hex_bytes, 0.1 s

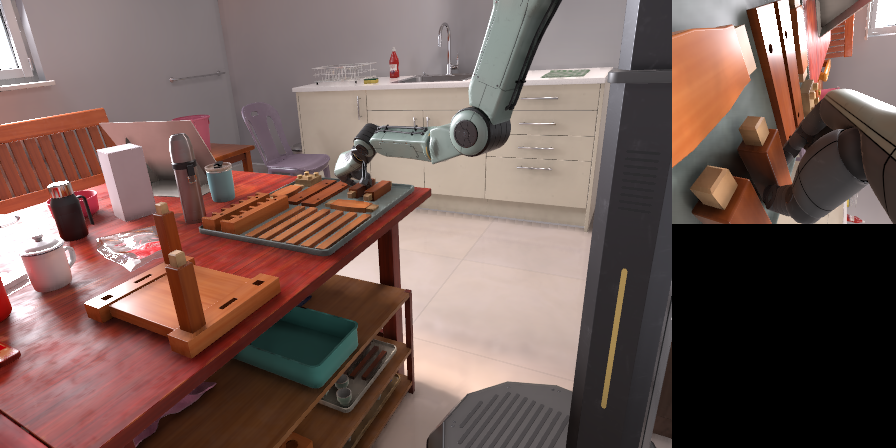R 40 428 1433, 36 71 61, -86 0 51, 15, tips 20 30 148, 21 76 149, 8 53 78, -14 50 70. Base. Camera 469, -3 36 93, 100 9 0

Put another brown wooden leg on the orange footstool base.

7B68047AB800800800FFF800800800800800800800800800800800800800800800
